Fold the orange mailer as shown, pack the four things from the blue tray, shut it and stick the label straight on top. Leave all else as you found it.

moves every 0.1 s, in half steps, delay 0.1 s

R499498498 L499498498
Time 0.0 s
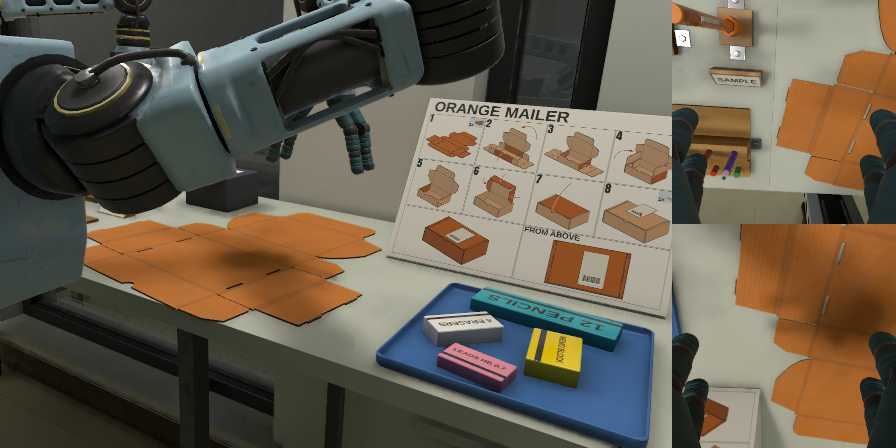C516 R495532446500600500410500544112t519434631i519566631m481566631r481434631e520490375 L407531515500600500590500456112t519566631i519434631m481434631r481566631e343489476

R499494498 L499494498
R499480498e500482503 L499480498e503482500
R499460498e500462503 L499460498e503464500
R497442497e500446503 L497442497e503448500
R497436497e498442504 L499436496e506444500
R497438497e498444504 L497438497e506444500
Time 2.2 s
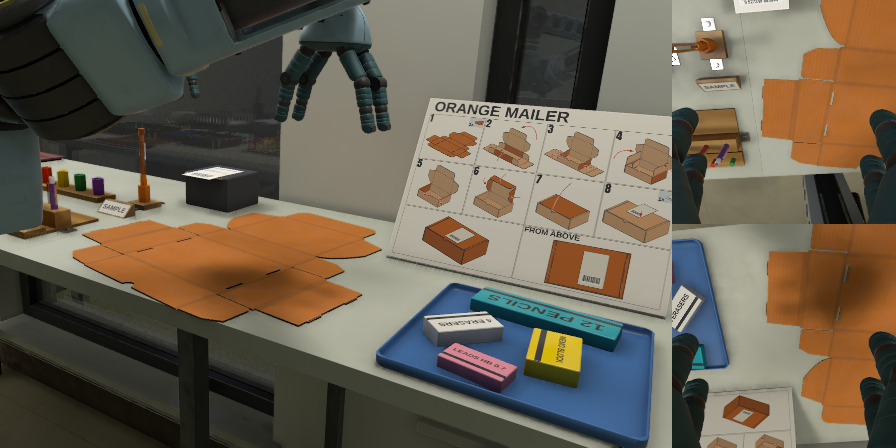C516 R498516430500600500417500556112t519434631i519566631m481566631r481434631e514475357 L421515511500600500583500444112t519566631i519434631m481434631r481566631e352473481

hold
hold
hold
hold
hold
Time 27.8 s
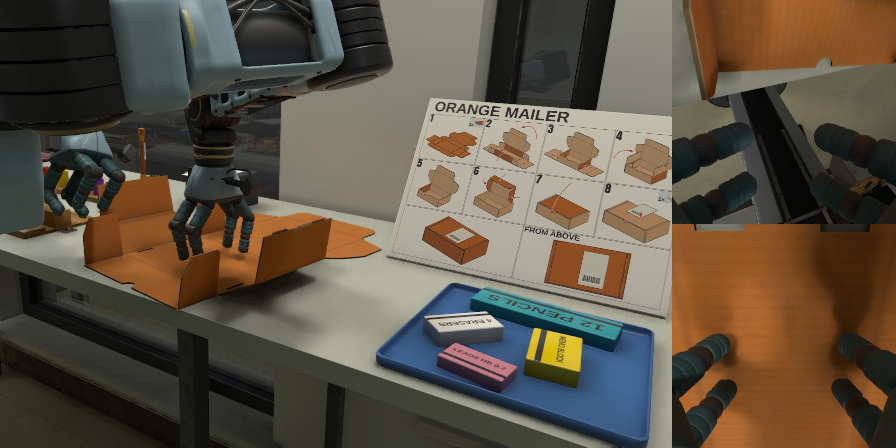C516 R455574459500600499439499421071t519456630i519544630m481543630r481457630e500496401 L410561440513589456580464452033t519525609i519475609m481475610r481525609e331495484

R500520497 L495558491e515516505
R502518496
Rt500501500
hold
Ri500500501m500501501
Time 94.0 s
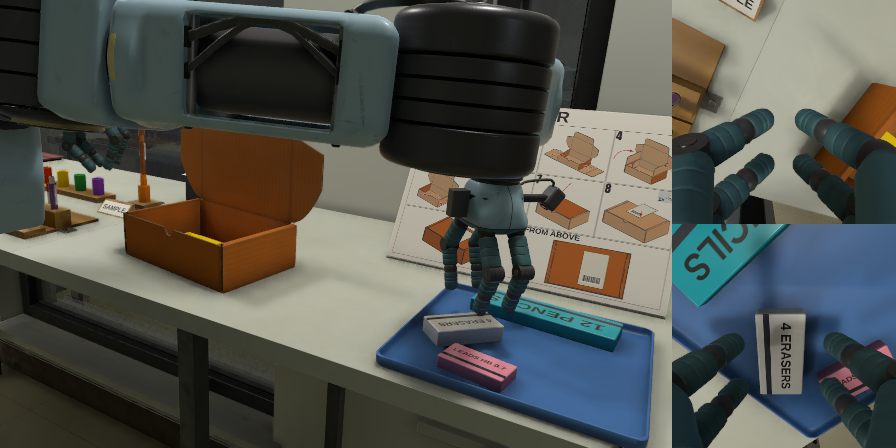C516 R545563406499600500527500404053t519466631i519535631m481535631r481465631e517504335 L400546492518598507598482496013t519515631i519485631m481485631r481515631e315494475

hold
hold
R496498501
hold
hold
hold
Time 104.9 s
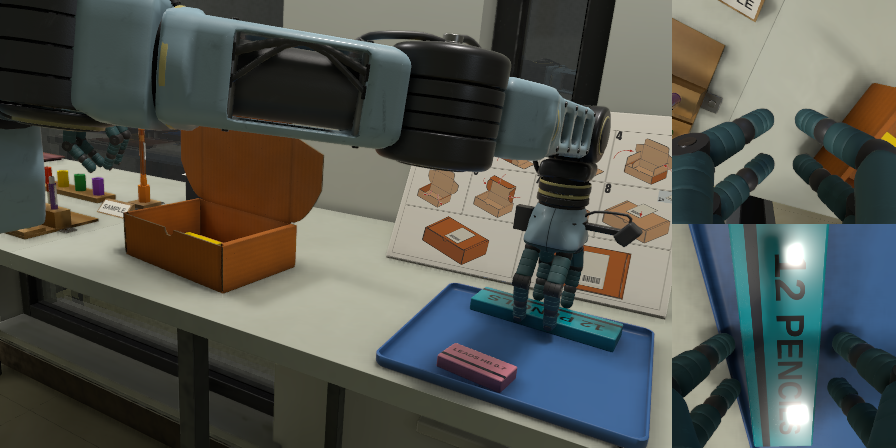C516 R570572418500600500441500419065t519459631i519541631m481541631r481459631e519508361 L400546492518598507598482496013t519515631i519485631m481485631r481515631e314494475

R487508482
R488514484
R492512488
R495506494
hold
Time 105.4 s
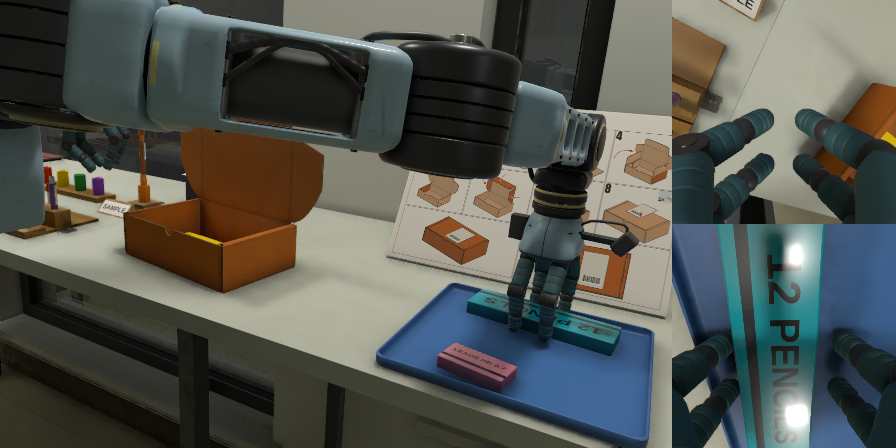C516 R568574414500600500441500419065t519459631i519541631m481541631r481459631e519508356 L400546492518598507598482496013t519515631i519485631m481485631r481515631e315494475

hold
hold
Rt500505500i500495500m500495500r500505500
hold
Rt500505500r500505500
Rt500505500i500495500m500495500r500505500
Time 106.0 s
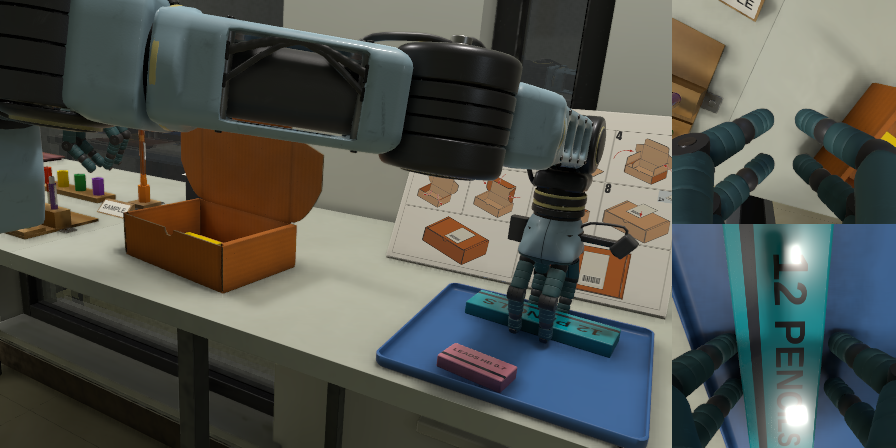C516 R568574414500600500441500419058t519463631i519537631m481537631r481463631e519508356 L400546492518598507598482496013t519515631i519485631m481485631r481515631e315494475

Rt500505500i500495500m500495500r500505500
Rt500505500i500495500m500495500r500505500
Rt500501500i500498500m500498500r500501500
Rt500505499i500492499m500492499r500508499
Rt500509498i500485497m500485497r500514497
Rt500511498i500481496m500482496r500518497
R497490500
R499476498
R490448501
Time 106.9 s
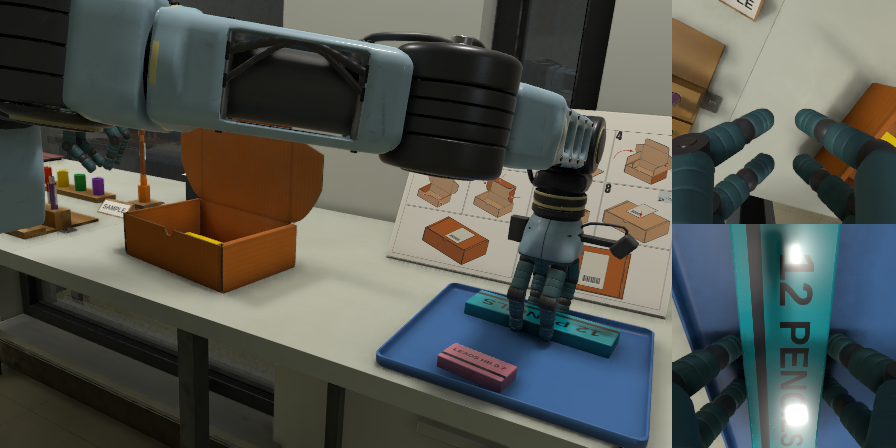C516 R568574414500600500441500419050t519468631i519533631m481533631r481467631e519508356 L400546492518598507598482496013t519515631i519485631m481485631r481515631e314494475

R479414503
R448402511
R412420521e502470469
R380448527500502500500
R363468532
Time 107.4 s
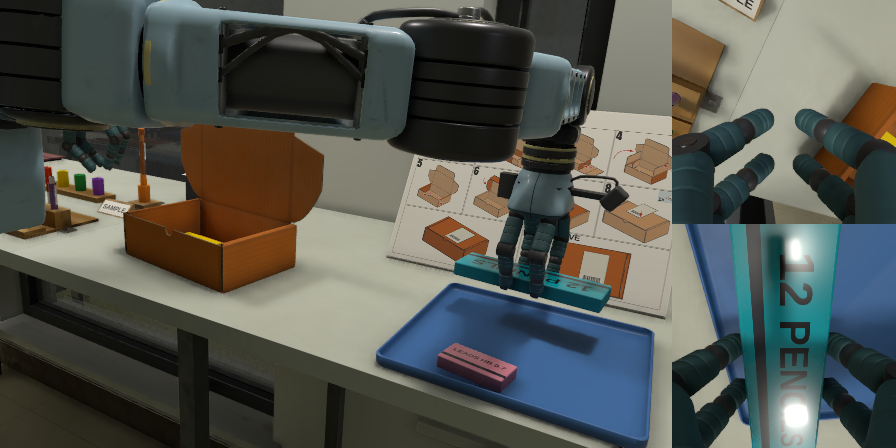C516 R561559416500600500441500419050t519468631i519533631m481533631r481467631e520504351 L400546492518598507598482496013t519515631i519485631m481485631r481515631e314494475

R356476532
R354480534
R353482532
R353482532
R354482534
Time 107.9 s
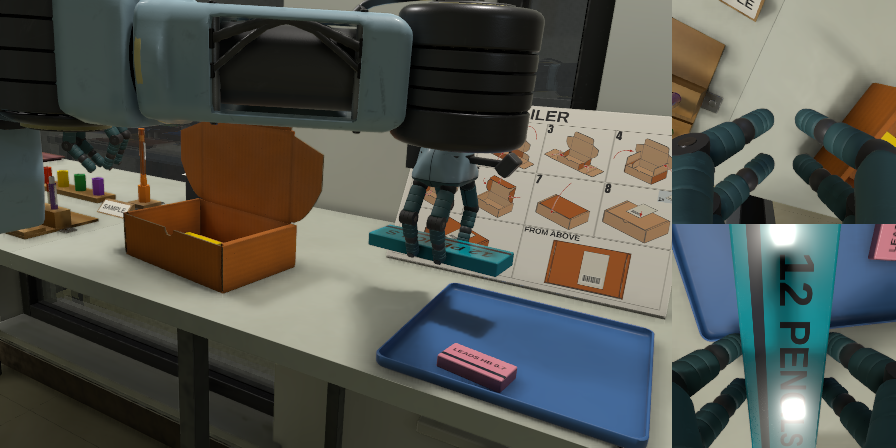C516 R529554424501600500440501420050t519468631i519533631m481533631r481467631e520502348 L400546492518598507598482496013t519515631i519485631m481485631r481515631e315494475

R354480534e501492544 Le501502502
R356482535e499490559
R357484540e496490572
R362488551500502503500e491494590
R365492564e483496608
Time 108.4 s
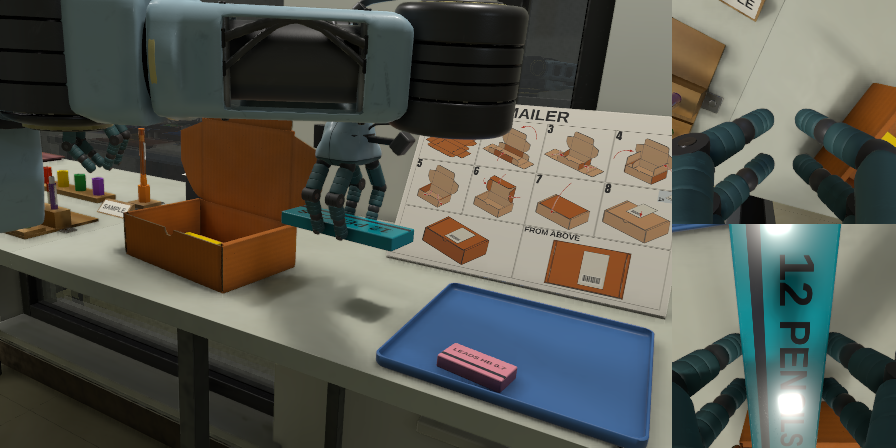C516 R499550432501600500440501420050t519468631i519533631m481533631r481467631e519500361 L400546492518598507598482496013t519515631i519485631m481485631r481515631e315494475

R370494573e473498616
R373498579e460498625
R375498582e449496624
R375498582
R378506582
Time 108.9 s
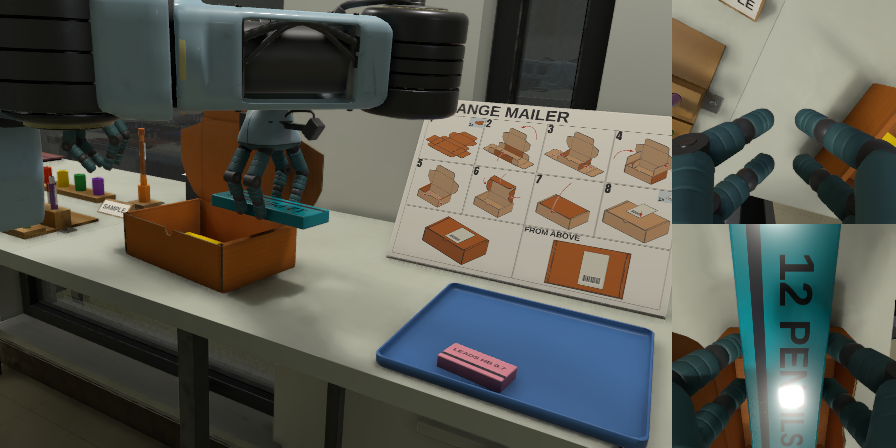C516 R472549449500600499440500420050t519468631i519533631m481533631r481467631e511499387 L400546493518598507598482496013t519515631i519485631m481485631r481515631e315494475

R381518580
R403550568
R437588547
R471600525
R492580507
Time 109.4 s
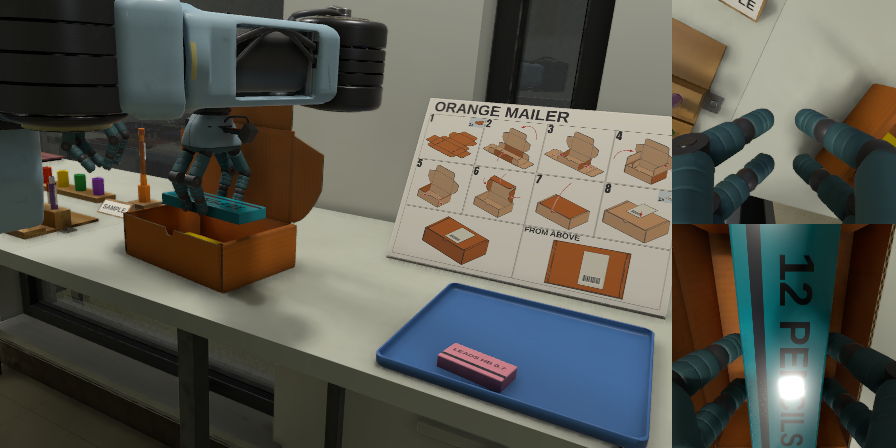C516 R452559463500600499440499420050t519468631i519533631m481533631r481467631e498504403 L399546493518598507598482496013t519515631i519485631m481485631r481515631e315494475

R500550500
R500530497
R499522498
hold
hold
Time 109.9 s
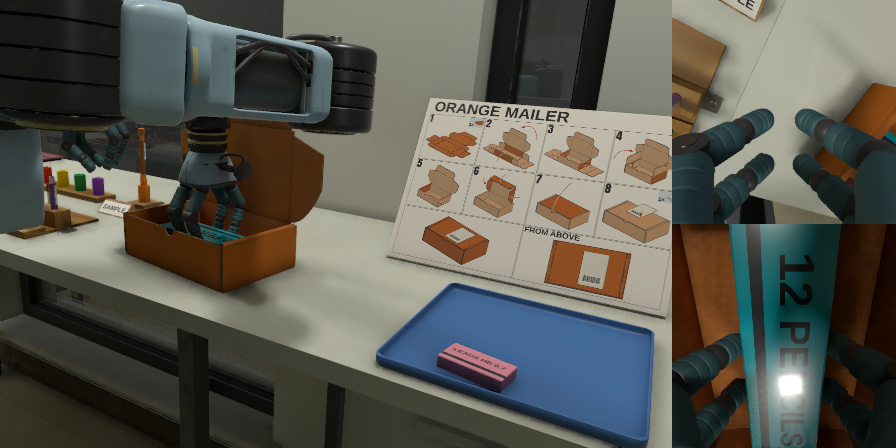C516 R452569464500600500440500420050t519468631i519533631m481533631r481467631e498508403 L400546493518598507598482496013t519515631i519485631m481485631r481515631e314494475

hold
R502498496
hold
Rt500505500i500491499m500491499r500509499
R500496497t500499500i500500501m500500499r500501500
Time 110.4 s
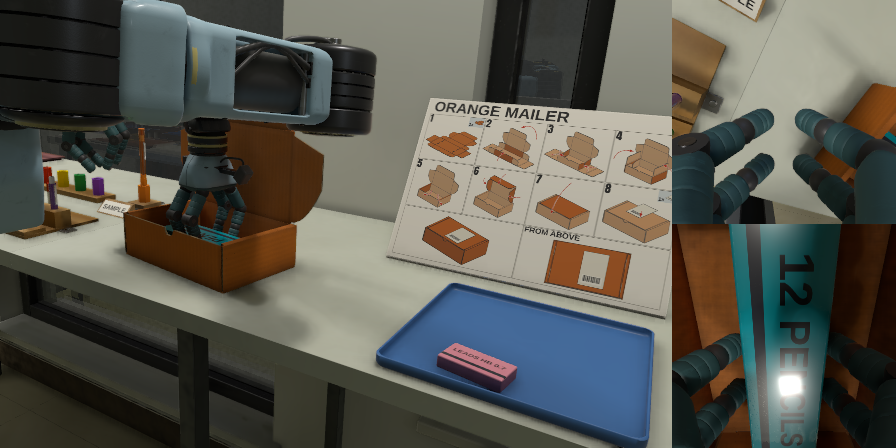C516 R452569464500600500440500420050t519467631i519534631m481533631r481467631e498508403 L400546493518598507598482496013t519515631i519485631m481485631r481515631e314494475

R500482497t500498500i500502500m500502500r500498500
R500456497t500496500i500504500m500504500r500496500
R500448497t500494500i500505499m500505500r500494500
R500460497
Rt500497500i500502500r500497500
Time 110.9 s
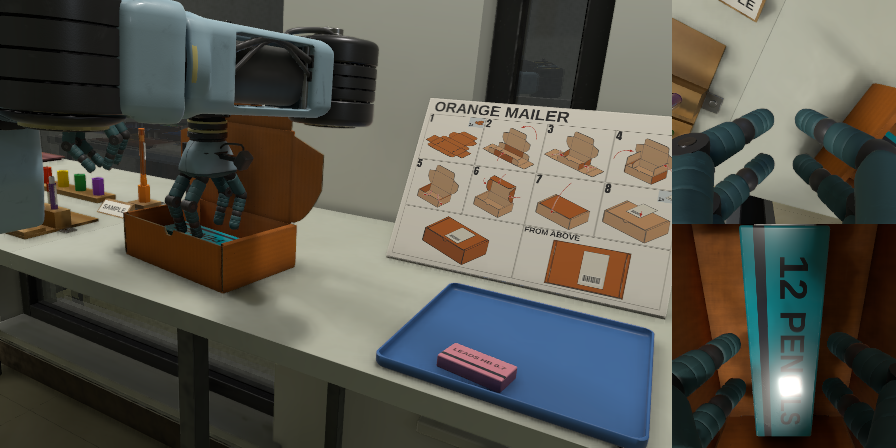C516 R452562464500600500440500420062t519461631i519539631m481538631r481462631e498505403 L400546493518598507598482496013t519515631i519485631m481485631r481515631e314494475

hold
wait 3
R502500496
hold
hold
R502498496
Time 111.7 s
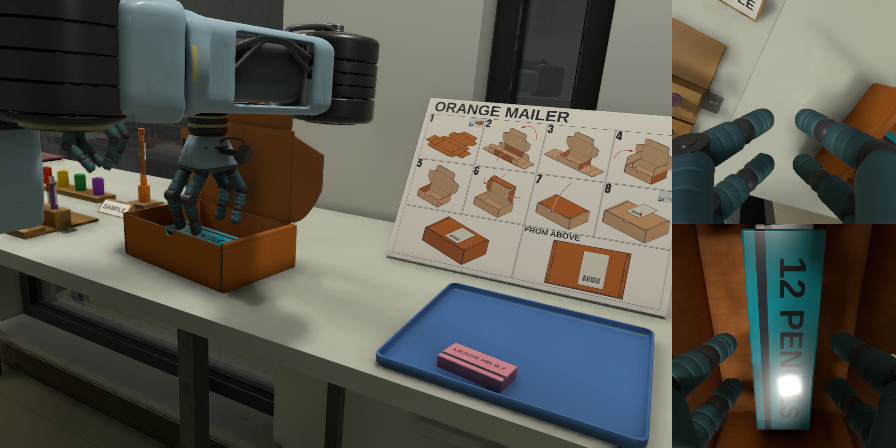C516 R452562464500600500440500420063t519460631i519539631m481539631r481461631e498505403 L400546493518598507598482496013t519515631i519485631m481485631r481515631e315494475

hold
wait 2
R511456485t500505500i500495500m500495500r500505500
R523420469500502500500
R554420443t500505500i500495500m500495500r500505500
R584450419500502500500t500501500i500498500r500502500
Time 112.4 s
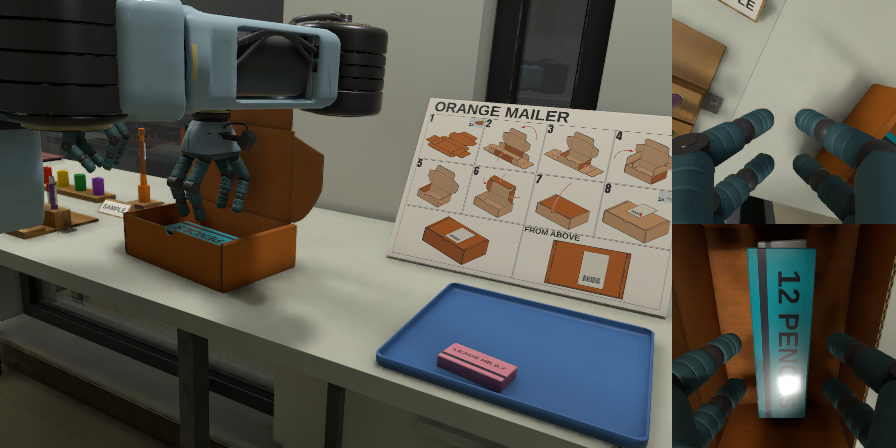C516 R454554461500600500439500421055t519464631i519536631m481536631r481464631e500502401 L400546493518598507598482496013t519515631i519485631m481485631r481515631e314494475

R607482404t500505499i500492499m500492499r500508499
R616496399500502500500t500502500i500497500m500497500r500503500
R618502398t500507499i500490498m500491499r500510498
R615504397497502500500t500500501i500502500m500502500r500498500
R615506397497502500500e535502366
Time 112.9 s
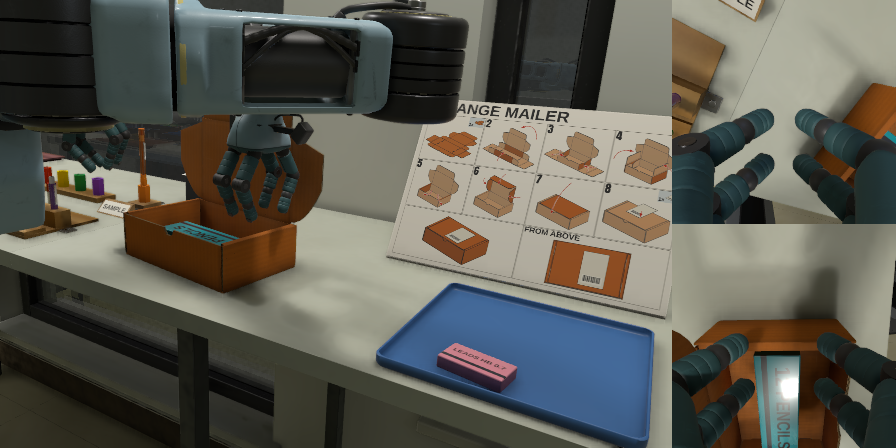C516 R476550442500600502438501421042t519470630i519529630m481529630r481471630e515501379 L400546492518598507598482496013t519515631i519485631m481485631r481515631e314494475

R615510397m500504501e524502363
R615514397497502500500e511500363
R613518399t500499500
R612522397499502498500
R612526397499502498500
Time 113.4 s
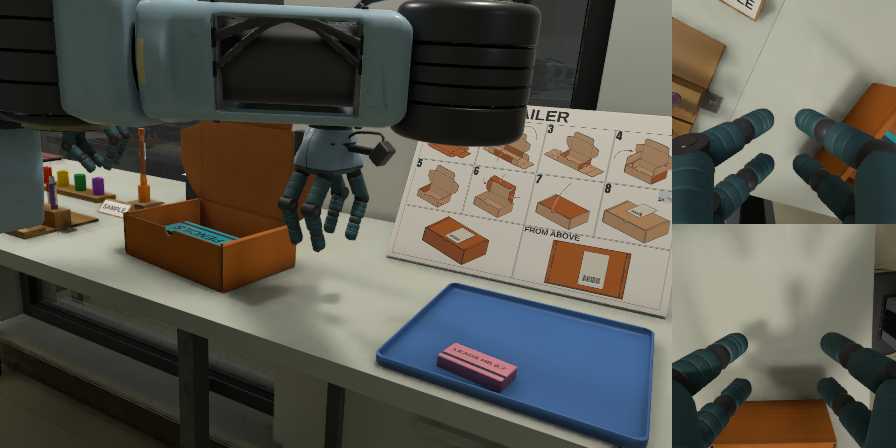C516 R500553421499600501437500422049t519468631i519533631m481533631r481467631e520501349 L400546492518598507598482496013t519515631i519485631m481485631r481515631e314494475

R612528397
R612528397499502498500
R612528397499502498500
R611528399499504498500
R611526399
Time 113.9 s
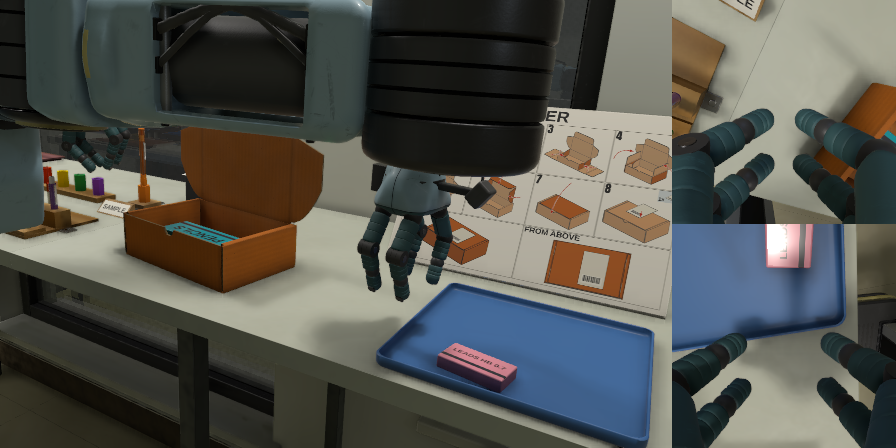C516 R524559400499600501436500423049t519467631i519533631m481533631r481467631e514502325 L400546492518598507598482496013t519515631i519485631m481485631r481515631e315494475

R605526404
R574518430
R538510462
hold
hold
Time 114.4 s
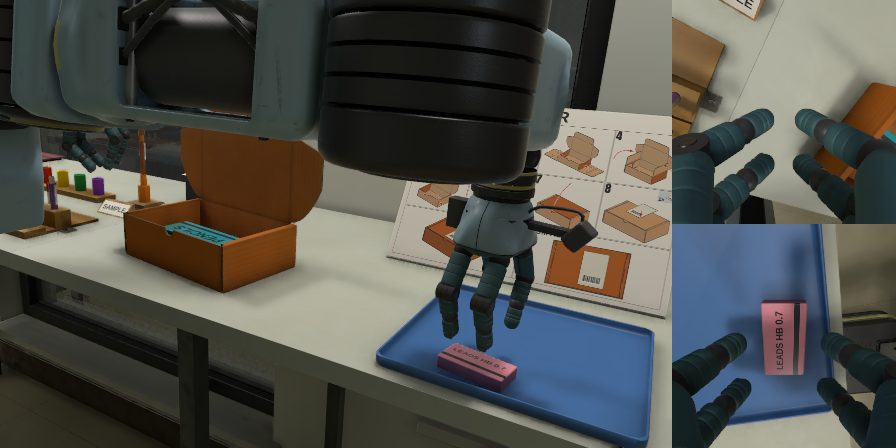C516 R541563385499600501435500424049t519467631i519533631m481533631r481467631e509501315 L400546492518598507598482496013t519515631i519485631m481485631r481515631e315494475

hold
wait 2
R497498500
hold
hold
R497516500
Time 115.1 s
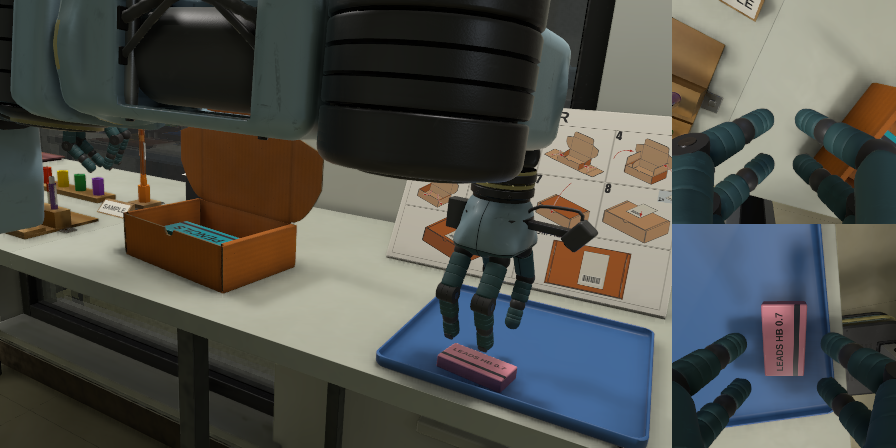C516 R541563385500600501435500424049t519467631i519533631m481533631r481467631e509501315 L400546492518598507598482496013t519515631i519485631m481485631r481515631e315494475

R497534500
R497548500
R498550501
R500536503500502500500
R503520503
